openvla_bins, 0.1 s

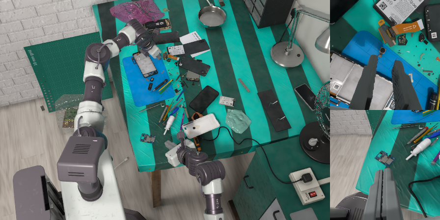R 5 133 1585, -50 -27 82, 80 -51 32, 0. L -37 -266 1931, 32 26 91, 65 64 -41, 24. Camera 1557, 1 -52 -86

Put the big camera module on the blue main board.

129 128 127 127 128 128 0 127 129 132 130 135 140 59
